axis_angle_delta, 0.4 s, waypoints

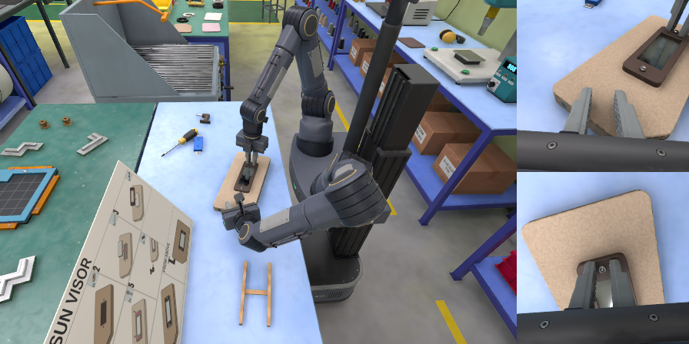R 342 -19 45, 0 0 -100, -87 49 0, 15. L 420 183 36, 25 -87 -42, -96 -28 0, 24. Camera 415 802 787, -9 -71 -70, -100 9 4

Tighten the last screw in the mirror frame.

right position: 0.1 0.0 0.0; rotation: 0.00 0.00 1.00 48.9; gripper: 1.5
left position: 0.0 0.0 -0.2; rotation: 0.76 0.46 -0.46 0.8; gripper: 2.5
